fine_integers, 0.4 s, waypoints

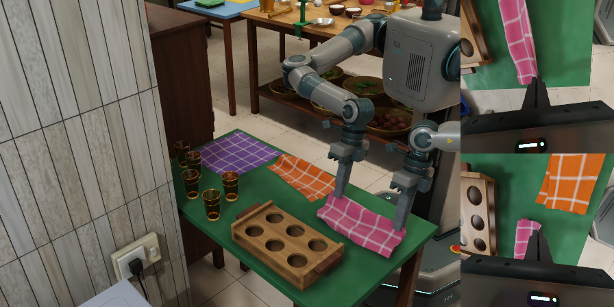R 565 228 811, 22 6 -97, -94 -25 -23, 2. L 514 423 810, 21 6 -98, -94 -25 -22, 2. Base. Camera 1282 1109 1648, -33 -78 -52, -90 43 -7
56514,22796,81078,-23347,18008,-2085,183,51392,42258,81006,-23444,18023,-1975,196,0,0,0

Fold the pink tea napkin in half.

52526,21699,77892,-22657,17465,-2956,0,47475,41248,77843,-22720,17436,-2919,0,-8,-4,-2
